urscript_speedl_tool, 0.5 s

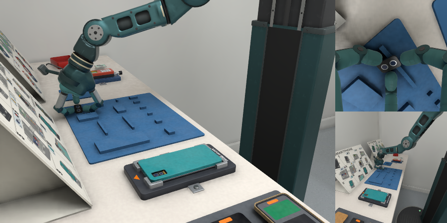R -261 359 842, -18 91 38, 63 -20 75, 29, tips 0 -23 136, 20 11 136, -19 11 136. Base. Camera 369, 0 40 92, 100 0 0

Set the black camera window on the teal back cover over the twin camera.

speedl(in_tool([-0.001, 0.000, 0.001, 0.00, 0.00, 0.00]), a=5)
rq_move(222)
set_thumb([0.000, 0.010, 0.000])
set_index([-0.008, -0.005, 0.000])
set_middle([0.010, -0.005, 0.000])
set_base([0.000, 0.000, 0.000])
